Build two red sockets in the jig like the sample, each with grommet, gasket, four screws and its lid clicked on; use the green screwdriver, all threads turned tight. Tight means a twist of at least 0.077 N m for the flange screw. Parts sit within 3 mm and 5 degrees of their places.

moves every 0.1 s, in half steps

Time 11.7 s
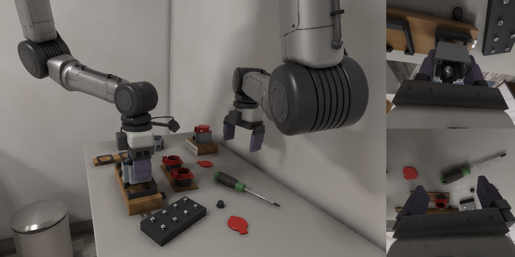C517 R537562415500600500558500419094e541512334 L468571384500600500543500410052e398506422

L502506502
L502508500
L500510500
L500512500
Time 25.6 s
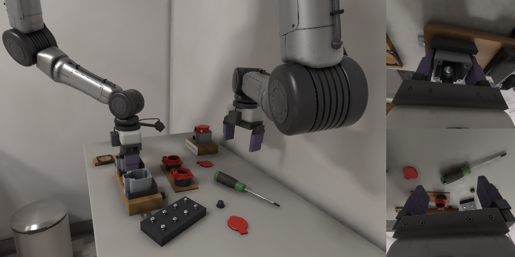C517 R537562415500600500558500419094e541512334 L455580411500600500543500410063e384498430

hold
hold
hold
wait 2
R492508487500490500500 L500494500
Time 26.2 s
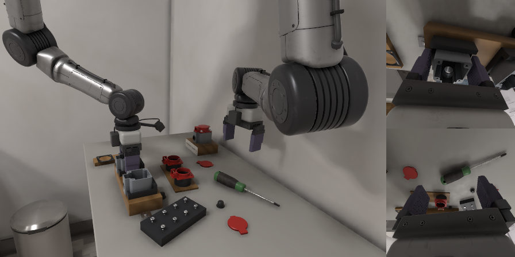C517 R537562415500600500559500419094e541512334 L455580411500600500543500410069e384498430

R483518470500478500460 L500488500
R472536446500460500460 L498478500
R463548427500446500460 L500470498
R456558410500434500500 L500458500
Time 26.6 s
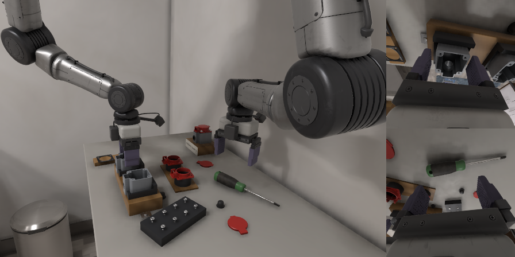C517 R531568405500600500578500437094e544509325 L455576411500600500543500410069e383497431

R451562404500428500500 L500452500
R454562410500432500500 L500450502
R460556423500440500500 L500454500
R472542446500458502460 L500462500
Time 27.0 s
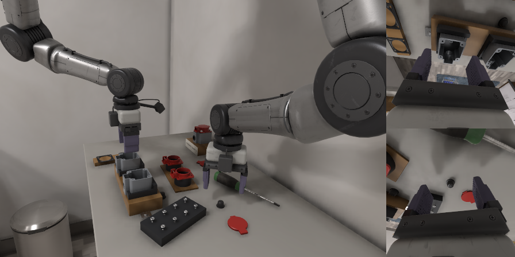C517 R521582385500600500599500485075e550505316 L455564411500600501543500410069e381495433

R483528468500476502460 L500474500
R494512487500490500462 L500486502
hold
R500500500 L500500500
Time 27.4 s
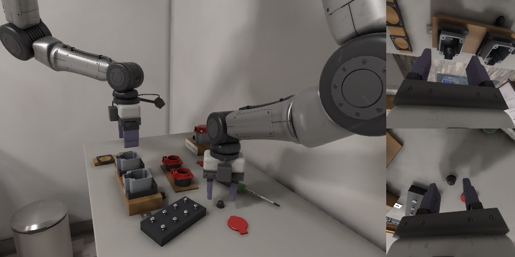C517 R520585382500600500600500492046e550504314 L455562411500600500543500410069e380494434

hold
hold
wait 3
R500500502
hold
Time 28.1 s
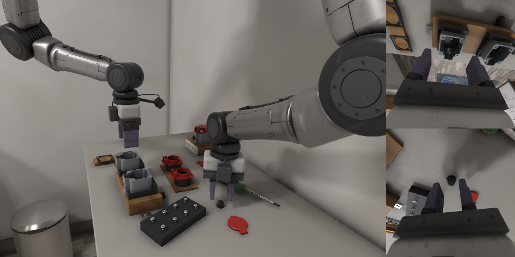C517 R520585382500600500600500492032e550504314 L455562411500600500543500410069e380494434

hold
hold
R500510500
R500520500
R500526500
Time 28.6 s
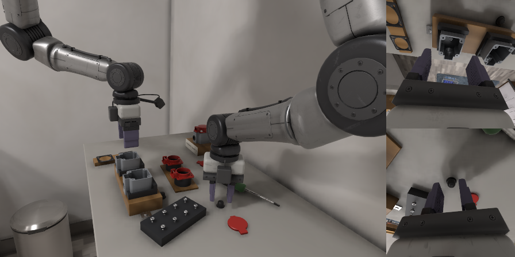C517 R520587382500600500600500492032e550505315 L455562411500600500543500410069e380494434

R500524500
R500516500
hold
hold
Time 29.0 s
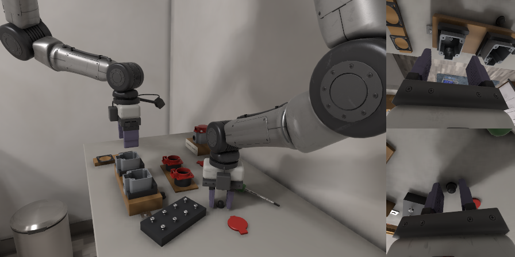C517 R520590382500600500600500492032e549505316 L455562411500600500543500410069e380494434

R500498500500500500468
hold
hold
hold
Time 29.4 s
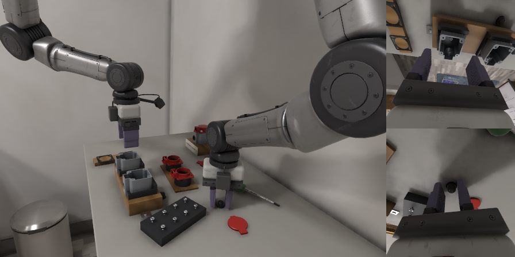C517 R520590382500600500600500492023e549505316 L455562411500600500543500410069e380494434

hold
hold
hold
hold
